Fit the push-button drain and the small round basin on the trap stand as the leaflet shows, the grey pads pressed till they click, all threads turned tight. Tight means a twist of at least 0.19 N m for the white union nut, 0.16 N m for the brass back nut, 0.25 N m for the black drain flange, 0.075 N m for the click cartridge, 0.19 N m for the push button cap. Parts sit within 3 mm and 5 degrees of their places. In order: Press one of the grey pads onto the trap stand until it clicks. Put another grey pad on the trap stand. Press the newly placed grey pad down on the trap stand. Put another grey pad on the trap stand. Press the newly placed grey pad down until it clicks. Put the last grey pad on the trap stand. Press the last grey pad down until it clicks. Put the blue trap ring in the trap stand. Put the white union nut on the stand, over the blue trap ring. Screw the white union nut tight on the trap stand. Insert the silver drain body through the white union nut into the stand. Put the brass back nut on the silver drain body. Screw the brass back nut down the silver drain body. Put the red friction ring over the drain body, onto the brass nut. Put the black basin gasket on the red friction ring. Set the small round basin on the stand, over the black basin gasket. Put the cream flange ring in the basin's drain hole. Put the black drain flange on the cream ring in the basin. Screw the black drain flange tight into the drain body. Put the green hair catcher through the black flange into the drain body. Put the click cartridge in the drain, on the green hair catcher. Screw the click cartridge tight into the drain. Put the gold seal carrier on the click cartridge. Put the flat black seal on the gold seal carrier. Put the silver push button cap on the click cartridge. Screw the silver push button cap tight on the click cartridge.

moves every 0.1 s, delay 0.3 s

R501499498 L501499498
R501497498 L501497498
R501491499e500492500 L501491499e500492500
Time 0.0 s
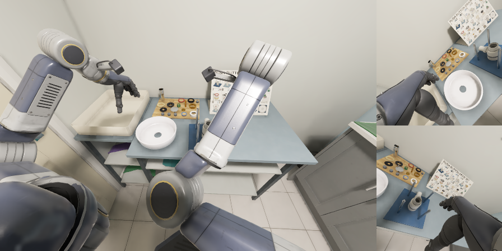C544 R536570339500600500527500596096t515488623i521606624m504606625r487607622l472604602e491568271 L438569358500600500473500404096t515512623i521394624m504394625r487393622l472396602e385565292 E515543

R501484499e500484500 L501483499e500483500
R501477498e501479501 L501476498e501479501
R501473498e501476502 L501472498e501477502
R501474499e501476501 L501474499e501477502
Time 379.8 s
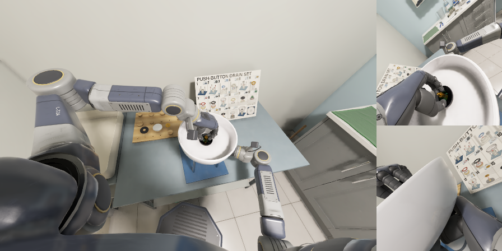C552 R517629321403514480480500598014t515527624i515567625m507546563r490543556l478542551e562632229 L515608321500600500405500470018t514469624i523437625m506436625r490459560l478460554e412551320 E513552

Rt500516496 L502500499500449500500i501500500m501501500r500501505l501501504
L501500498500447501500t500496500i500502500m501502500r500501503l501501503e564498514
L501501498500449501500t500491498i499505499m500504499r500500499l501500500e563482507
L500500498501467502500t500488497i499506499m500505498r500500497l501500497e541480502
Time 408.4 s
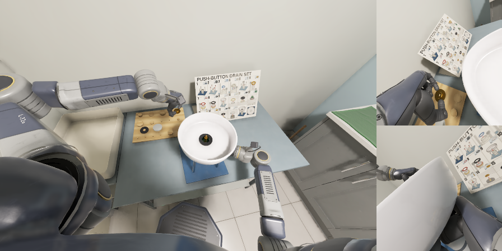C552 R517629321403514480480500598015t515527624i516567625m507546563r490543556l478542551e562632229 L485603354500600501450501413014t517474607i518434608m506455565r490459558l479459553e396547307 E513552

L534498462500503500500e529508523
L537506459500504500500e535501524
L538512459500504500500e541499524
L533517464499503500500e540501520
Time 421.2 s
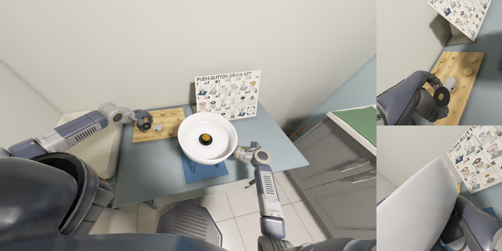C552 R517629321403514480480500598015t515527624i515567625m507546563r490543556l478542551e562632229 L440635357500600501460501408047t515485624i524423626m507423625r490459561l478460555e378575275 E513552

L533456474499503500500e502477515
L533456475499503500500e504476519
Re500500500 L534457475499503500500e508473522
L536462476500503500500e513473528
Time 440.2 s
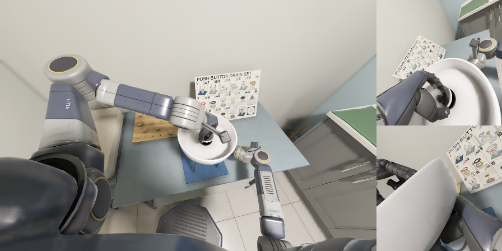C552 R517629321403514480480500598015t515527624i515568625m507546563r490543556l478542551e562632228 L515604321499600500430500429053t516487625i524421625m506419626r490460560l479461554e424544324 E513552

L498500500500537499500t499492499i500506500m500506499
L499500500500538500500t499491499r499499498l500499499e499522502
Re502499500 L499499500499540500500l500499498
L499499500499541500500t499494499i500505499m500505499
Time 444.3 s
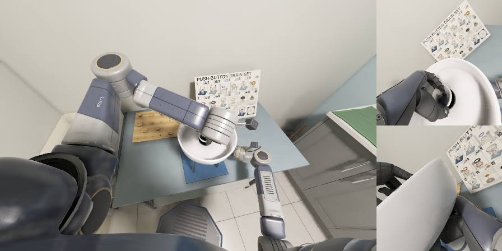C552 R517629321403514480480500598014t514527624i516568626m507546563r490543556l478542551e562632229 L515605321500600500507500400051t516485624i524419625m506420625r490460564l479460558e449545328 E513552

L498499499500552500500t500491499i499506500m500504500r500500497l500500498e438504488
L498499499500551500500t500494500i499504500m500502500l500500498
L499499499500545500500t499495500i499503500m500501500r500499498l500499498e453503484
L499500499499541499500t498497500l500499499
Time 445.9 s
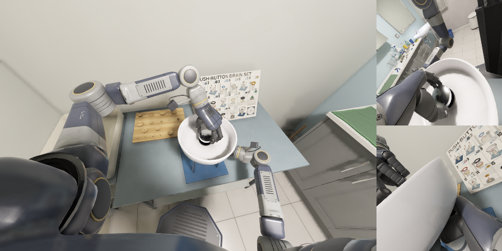C552 R517629321403514480480500598015t515527624i516568626m507546563r490543556l478542551e562631229 L515605321499600501433499575052t516486624i524419625m506419625r490458559l478460554e424563325 E513552

Lt500502500i500498500m500498500
L500499499t500503500i500496500m500496500
Lt500503500
Lt500503500i500499500r500500501
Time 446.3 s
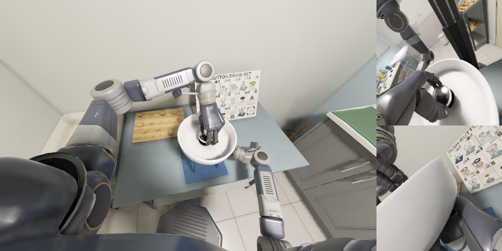C552 R517630321403514480480500598015t515527624i516568626m507546563r490543556l478542551e561632228 L515605321499600500466500594054t516487624i524418625m506418625r490458559l478460554e437563328 E513552

Lt499502500r500500502l501501502
Ll501501504
Lr500500502
Lr500500502l500500504
Ll500500502
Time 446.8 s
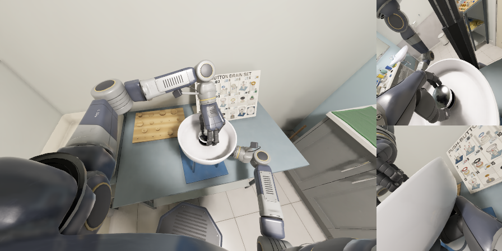C552 R517630321403514480480500598015t515527624i516568626m507546563r490543556l478542551e561632228 L515605321499600500466500594061t516491624i524415625m506415625r490458560l478460554e438563328 E513552

Lr499500502l500500502
Lr499500502
hold
Rt502525492i503475491m500499501l500500501 L499499499500488500500t500502500i500498500m500498500
Rt504536484i506464483 L499500499500467500500r500501501e466500493
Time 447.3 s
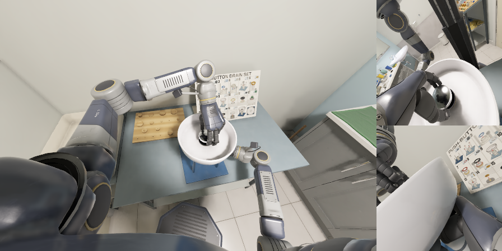C552 R517630321403514480480500598015t515527624i516568626m507546563r490543556l478542551e561632228 L515605321499600500466500594061t515491624i524415625m506415625r490458563l479461559e438563328 E513552

Rt504537483 L498500499501452499500t500502500i500498500m500498500
Rt504538483i507462482 L498499499501447499500e453493485
Rm500501499l501500500 L499499498500448499500r500501501
L500499498500452499500e470471486
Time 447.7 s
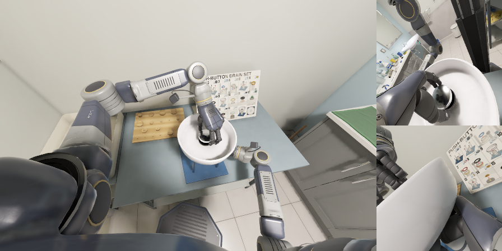C552 R517629320403514480480500598013t515528624i515567625m507545563r490543556l478542551e561632228 L515605321499600500438499578064t515493624i524414625m506413625r490459565l479461560e431563327 E513552

L501499498500456499500e480459488
L500500498500461499500
L500500498500464500500
Rt504537484i506463483 L500499499500465500500e507482501
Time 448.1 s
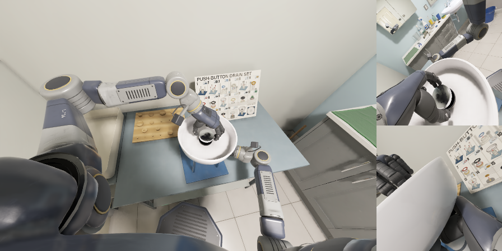C552 R517629321403514480480500598013t515528624i516567625m507545563r490543556l478542551e562632229 L515605321499600500401499514065t515493624i524413625m506413625r490460566l479461560e414555321 E513552

L500500498500464500500e511510509
L500500499500461500500e520527515
Rt504536484i506464484 L501499500500458499500e530530518
L501499499500453500500
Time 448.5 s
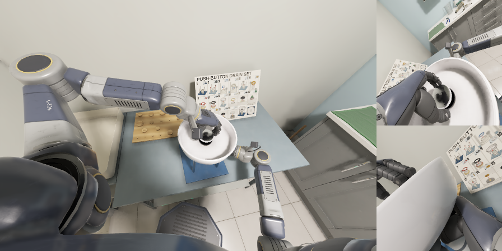C552 R517629321403514480480500598013t515528624i515567625m507545562r490543556l478542551e562632229 L515605321499600500408499460065t515493624i524413625m506413625r490460566l479461560e413542319 E513552

L501500499500449501500t500499500
L501500499501447501500t500493500i500503500m500503500l500500499e563494513
L500499499501451501500t500496500i500504500m500504500l501500500e558483505
Rt504535485i505465484 L499499499501471501500t500495500i500505500m500505500
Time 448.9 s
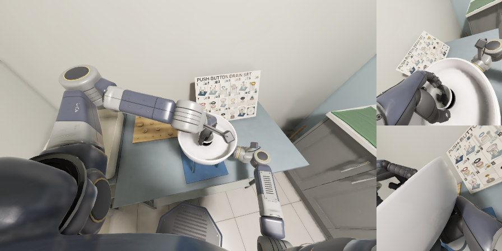C552 R517630321403514480480500598013t515528624i516567625m507545562r490543556l478542551e562632229 L515606320500600499453499412065t515493624i524413625m506413625r490460566l479461560e426551326 E513552

L499499499500490501500t500497500i500505500m500505500
Lt500492500m500503500
L499500499500500501500t501480497i499508499m500508498r500500497l500500498
Rt504536484i505464483 Lt502469494i499512498m500512497
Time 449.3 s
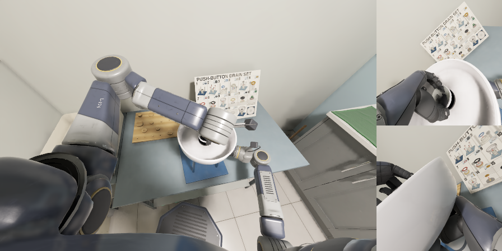C552 R516629321403514480480500598013t515528624i516567625m507545562r490543556l478542551e561632229 L515605321501600501507501400057t515489624i524418625m506417625r490460566l479461560e447546329 E513552

L499499499500505500500t502474495i499511499m500511498l501500497e494495499
L499499500500525500500t502477496r500500497l501500497e470493498
L499499500500544500500t501484498i499508500m500508499
L498499499500551500500t501488499i499505500m500506500r500500497l500500498e438505490
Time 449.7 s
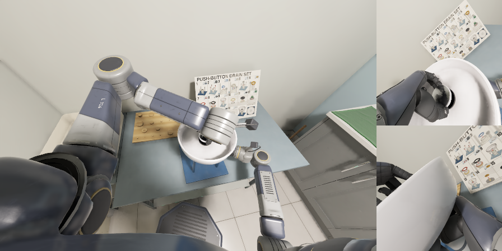C552 R517629321403514480480500598013t515528624i516567625m507545562r490543556l478542551e561632229 L516605321500600500506500400051t515485624i524420625m506419625r490460563l479461558e449547329 E513552

L499500499500552500500t500492499i499503500m500503500r500499497l500500498
L499500499500548499500t499494500i499503500m500502500l500500498e449502482
L499500499499543499500t499496500i500502500l500499499
L499500499500540500500t499497500i500502500m501502500r500499500
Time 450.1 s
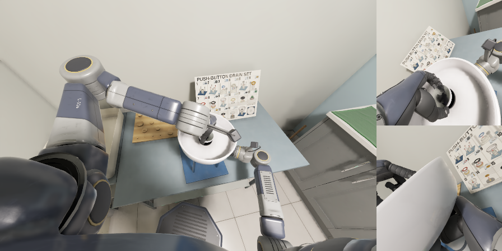C552 R517629321403514480480500598013t515528624i515567625m507545562r490543556l478542551e562632229 L515605321499600500446499416052t516486624i524420626m506419625r490460560l479461555e431546326 E513552

Rt505535485i506465484 L499499499500539499500t499496500r500499501l500499501
L499499499499538499500t499494499i499504499m501503499
Re501500500 L499499499499538499500t499493499i499505499m500504499e500520501
L500500499499540499500m500505499r500499499l501500499
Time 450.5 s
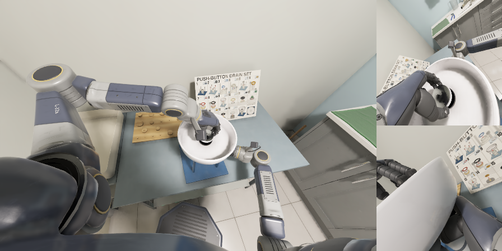C552 R517629321403514480480500598013t515528624i515567625m507545562r490543556l478542551e562632229 L515605321499600501406499466053t515487625i524419626m506418625r490459559l478460553e414548321 E513552

L500499499500541500500e517523509
L500499499500546500500r500499498
L500499499500551500500e538513515
Rt504534486i506466485 L499499499499553500500
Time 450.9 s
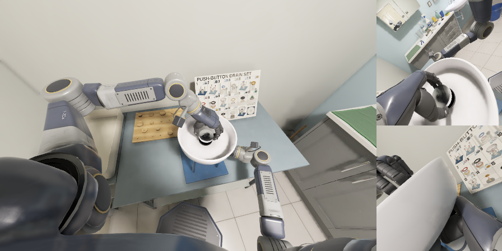C552 R517629321403514480480500598013t515528624i515567625m507545562r490543556l478542551e562632229 L515605321500600500403500524052t515486624i524419625m506418625r490458559l479459554e413558321 E513552

L499499499500553500500t501495500i500504500m500504500e551499514
L500499499500536500500t501498500i500502500m500502500
Rt504535485i506465484 L499498499500514500500t500501500i500499500m500499500
Lt499501500i500498500m500497500
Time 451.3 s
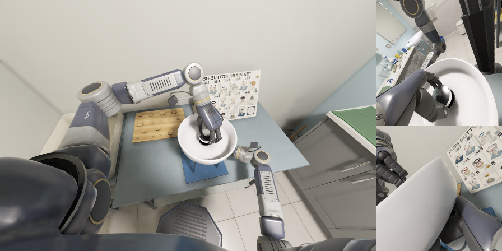C552 R517629320403514480480500598013t515528624i516567625m507545562r490543556l478542551e561632228 L515605321500600500447500585052t514486624i524419625m506419625r490457558l479460553e428564326 E513552

Lt499503500i500497500m500496500
Li500497500
hold
Lt501502500m501500500r500501503l500500502
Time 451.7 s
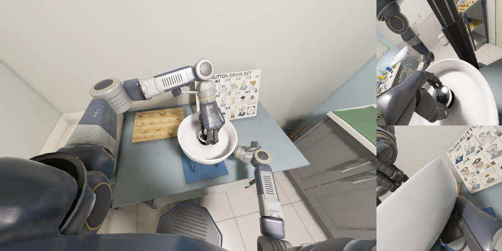C552 R517628321403514480480500598013t515528624i515567625m507545562r490543556l478542551e561632228 L515604321500600500467500594056t514488624i524417625m506416625r490457558l479460553e437562328 E513552

Rt504534486i506466485 L500500499500498500500t501503500i500498500m501499500r500502504l500501504
L500500499500481500500t501504500m500498500r500500504
L499500499501460500500m500498500r500499503l500500503e462501491
Rt503535485i505464484 L498500499501449500500r500500502l500500502e454496487
Rt504536484i505464483 L498500498500447500500r500500502l500500502e456490485
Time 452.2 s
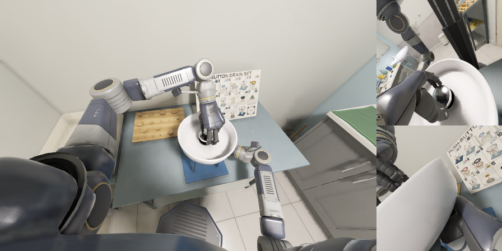C552 R517628321403514480480500598013t515528624i515567625m507545562r490543556l478542551e562632229 L515604321500600500466500594061t515491624i524415625m506415625r490459560l479460555e437562328 E513552

L499499498500450499500
L501499499500454499500r500501502e472468487
L501499498500457499500
L500499498500461499500
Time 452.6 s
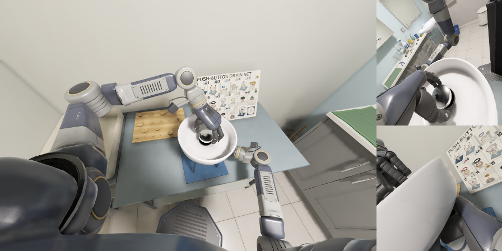C552 R517629321403514480480500598013t515528624i516567625m507545562r490543556l478542551e562632228 L515605321499600500414499551066t515494624i524413625m506413625r490459564l478460558e420561324 E513552

Rt504535485i506465484 L500500498500465499500l501501501
L500500498500465500500e509489503
L500500498500463500500e515514510
L501499499500460500500e522531517
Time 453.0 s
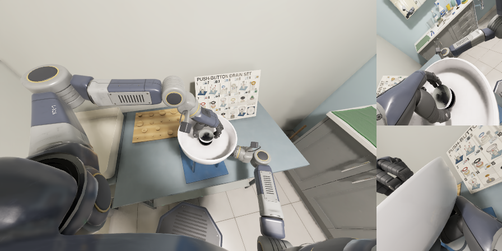C552 R517629321403514480480500598013t515528624i515567625m507545562r490543556l478542551e562632229 L515605321500600500401500488066t515494624i524413625m506413625r490459566l478460559e412546319 E513552

L501499500500457500500e536528519
L501500500500452500500
L500500499500448501500t500498500i499501500m500501500e561498516
L500499499500447501500t500491500i499505500m500505500r500500499l500499499e565483509
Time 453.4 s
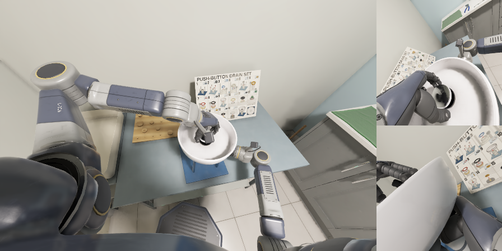C552 R517629321403514480480500598013t515528624i515567625m507545562r490543556l478542551e562632229 L515605321500600500422500437066t515494624i524413625m506413625r490460566l479461560e418549323 E513552

L500499498501456501500t500495500i500505500r500500501l500499500e552475503
L499499498501477501500t500496500i500505500m500505500
Lt500496500i500502500m500502500r500500501
Lt501483498i499507500m500507499r500500498l500500498
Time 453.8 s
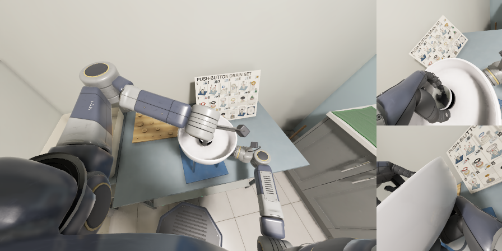C552 R517629321403514480480500598013t515528624i515567625m507545562r490543556l478542551e562632229 L515605321501600499487499401062t515491625i523415625m506414625r490460566l479461560e441549329 E513552

L499500499t502472495i499513499m500512497r500500497
Lt502472494i499513498l501500497
L500499500500510501500t502476495i499513498m499512497r500500497l501500497e489497500
L499499500499532500500t501482497i499510499m499509499r500500497e464496496
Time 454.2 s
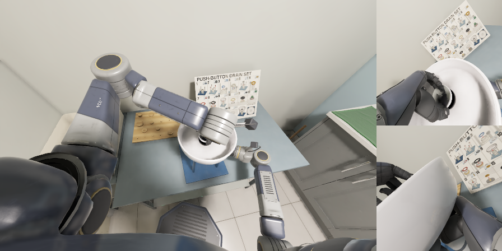C552 R517629321403514480480500598013t515528624i515567625m507545562r490543556l478542551e562632229 L515605321501600500507500400054t515487625i524419625m506419625r490460566l479460559e448545328 E513552

L499499500499547500500t501487498i500508499m500506499l500500498
L499499499500552500500t501490499i500505500m500504500r500500497l500500498e439504488
L499499499500550500500t500494500i500504500m500502500l500500498
L499499498499545500500t499495500i500503500m500501500r499499498l500499498e453503484
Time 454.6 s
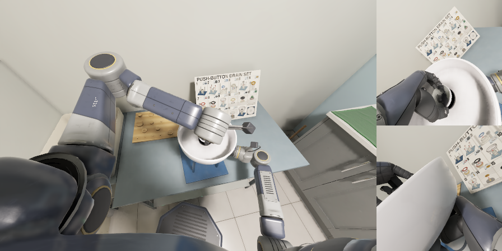C552 R517629321403514480480500598013t515528624i515567625m507545562r490543556l478542551e561632229 L515605321500600500485500401051t515486624i523420625m506420625r491460562l479460556e441544328 E513552

L499500498499541499500t499496500i500503500l500499499e465503485
L499500499499539499500t499495500i500504500m500503500r499499500l500499501
L499499499499538499500t499492499i500506500m500504499r500499500l500500501
L499499499499537499500t500491499m500505499r500499499l500500499
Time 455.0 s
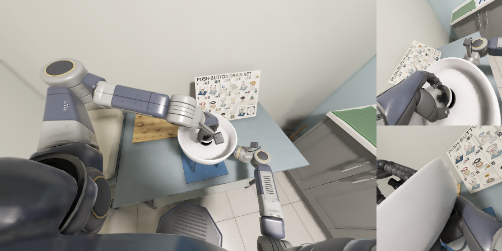C552 R517629321403514480480500598013t515528624i515567625m507545562r490543556l478542551e562632229 L515605321499600500423499437053t516487625i523419625m506419625r490460559l479460553e419546322 E513552

Re501501501 L499500499500538500500t500491499r500499498e502522503
L499499499500540500500i500507499r500499498l500499498
L499499499500543500500t500493499r500499498e519522510
L499500499500547500500
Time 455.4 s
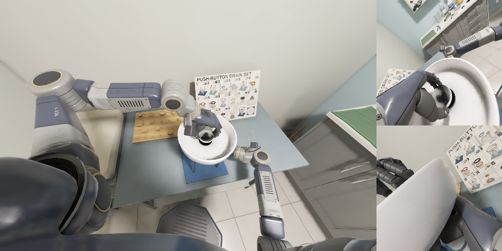C552 R517630321403514480480500598013t515528624i515567625m507545562r490543556l478542551e562632229 L515605321500600500401500489053t515486624i524418626m506419625r490459559l478459554e411553320 E513552

L499499499500552501500i499506500e542513516
L499499500500554501500e550504516
L499499499500550500500t501495500i500504500m500504500
L499499499500531500500t500498500i500502500m500501500
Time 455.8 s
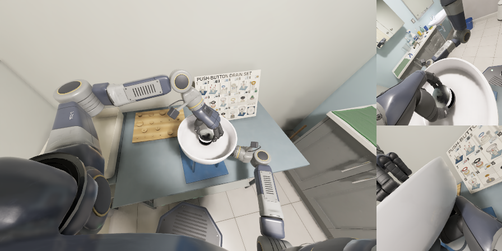C552 R517629321403514480480500598013t515528624i515567625m507545562r490543556l478542551e561632229 L515605321500600500414500552053t514486624i524418625m506419625r490457557l478458552e419562323 E513552

Lt500501500i501499500m500499500e511496502
L498499499501502501500t500502500i500498500m500497500
Lt500503500i500496500m500496500
hold
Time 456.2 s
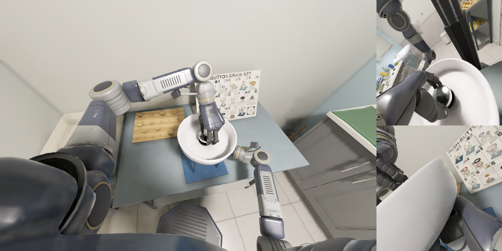C552 R516629320403514480480500598013t515528624i515567625m507545562r490543556l478542551e561632228 L515605321500600499466501594053t514487624i524418625m506419625r490457556l478458552e436564328 E513552

Lt500503500i500499500m500499500r500500501l500500501
Lr500501502l501502504
Lr500502506l500501503
Lt501500500r500501504l501502505
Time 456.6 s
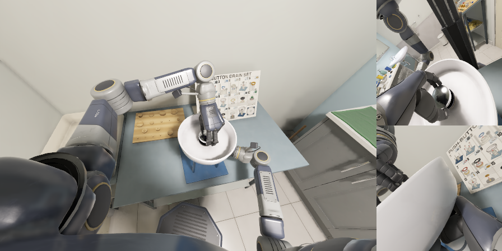C552 R517630321403514480480500598013t515528624i515567625m507545562r490543556l478542551e561632228 L515606321500600500467500595060t514490624i524414625m506415625r490457556l478458552e438563328 E513552

Lr500501503l501501504
Lr500500502
Lr500500502l500500502
L500500499500496499500t500503500i500498500m500498500r500500502
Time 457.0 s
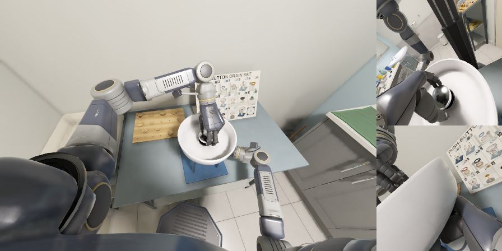C552 R517630321403514480480500598013t515528624i515567625m507545562r490543556l478542551e561632228 L515606321499600500467500594061t515491624i524415625m506415625r490459562l478460556e437563328 E513552

L500500499500477499500r500500502l500500501
L499500499500457500500t500502500r500500502e460499491
L498499499500448500500
R499499499 L499499498500446500500
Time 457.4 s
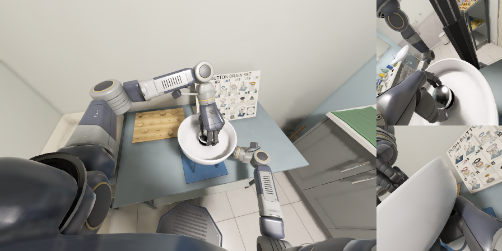C552 R517630321403514480480500598013t515528624i515567625m507545562r490543556l478542551e561632228 L515606321500600500461500592063t515492624i524414625m506414625r490459564l478461559e437563328 E513552

L500499498500450499500e464479485
L500499499501455499500e474464487
L500500499500459499500e488458490
L500500498500463499500
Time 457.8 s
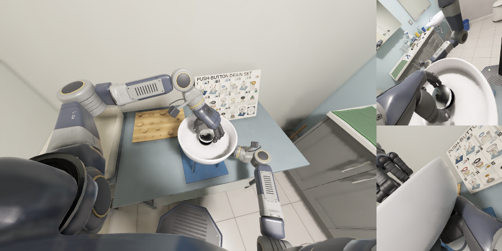C552 R517629321403514480480500598013t515528624i515567625m507545562r490543556l478542551e562632229 L515605321499600500408499538065t515494624i524413625m506413625r490459565l479461559e419561323 E513552

L500499498500465500500e504471497
L500500498500465500500e509493503
L500500498500463500500e515517511
L501499499500461500500e524532517
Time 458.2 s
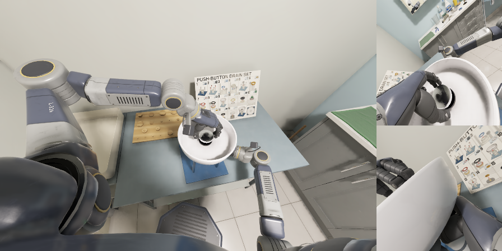C552 R517630321403514480480500598013t515528624i515567625m507545562r490543556l478542551e561632229 L515606321500600500402500479065t515494624i524413625m506413625r490459565l479461559e412544319 E513552

L501499500500457500500e538525519
L500500499500452500500
L500499499500448500500t500497500i500501500m500501500
L500500499500446501500t501490500i500505500m500505499r500500499l500500499e564490510
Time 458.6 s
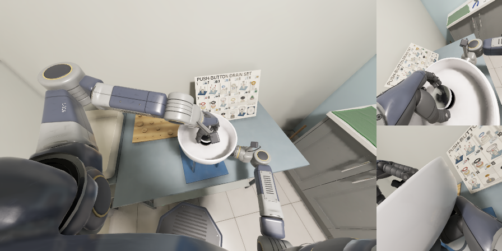C552 R517629321403514480480500598013t515528624i515567625m507545562r490543556l478542551e562632229 L515605321500600500429500430065t515494624i524413625m506413625r490459565l479461559e418548323 E513552

L500500498501458501500t500495500m500505500r500501501l501500500e552482503
L500499499501480501500t500496500i500505500m500505500
Lt500496500i500502500m500502500r500500501
Lt501484498i499506500m500506499r500499498l500500498
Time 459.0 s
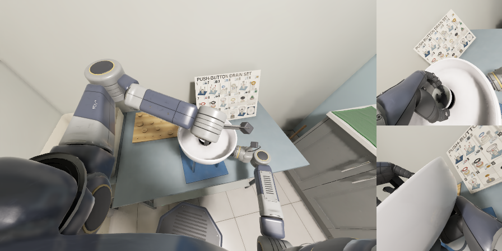C552 R517629321403514480480500598013t515528624i515567625m507545562r490543556l478542551e561632229 L516605321501600500497500400058t515489624i524416625m506416625r490459565l478461559e442549329 E513552

L498500499500500501500t502473495i499511499m500511497r500500497
Lr500500497l500500497
L499499500500512501500t500478496i499511498m500511498r500500497
L498499500500534500500t500485498i499508499m500508499r500500497l501499498e461495496
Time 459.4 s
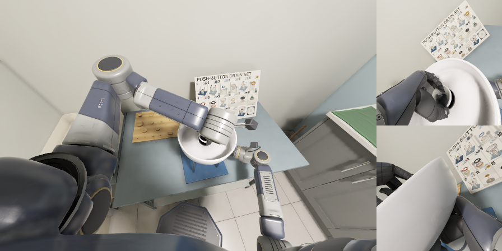C552 R517629321403514480480500598013t515528624i515567625m507545562r490543556l478542551e561632229 L516605321501600500507500400052t516486624i524420626m506419625r490459565l479461558e448547329 E513552

L498499500500548500500t499489499i500505500m500506500r500500497l501499498
L498499499500552500500t500491499i500503500m500504500r500500497l500499498e437507488
L498500500500550500500t499494500i500502500m500502500l500500498e442507484
R499500499 L498500500500545499500t499495500i499502500r499499498l500499498e454500482
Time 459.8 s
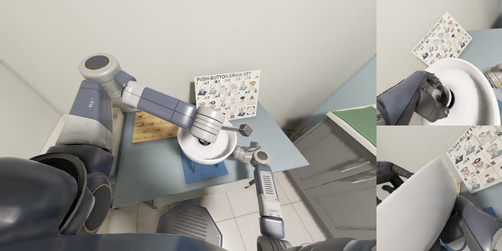C552 R517629321403514480480500598013t515528624i515567625m507545562r490543556l478542551e561632229 L515605321500600500474500403051t516486624i524421625m506420625r490460561l479460556e441545328 E513552

L498500500500540499500t498496500i499501500m500501500r499499500l500499500
L499499500500538499500t498497500r500499502l500500502
L499499500500538499500
L499500501500538499500t498494499i500503499m500503499
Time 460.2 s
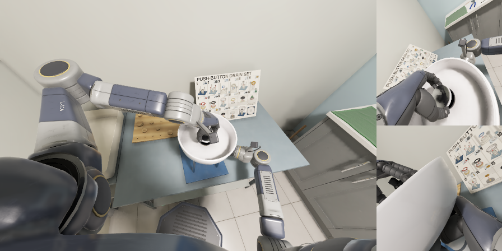C552 R517629321403514480480500598013t515528624i515567625m507545562r490543556l478542551e562632229 L515605321499600500417499444052t516487625i524419626m506419625r490459559l479459553e418546322 E513552

Re501499500 L499500501500539500500t498491499i500505500m500505499r500500499e503521503
L500499500500541500500t498490499r499499498l500500498
L500499500499543500500t498492499r499500497e519521510
L500499501499548500500t498493499r500499498
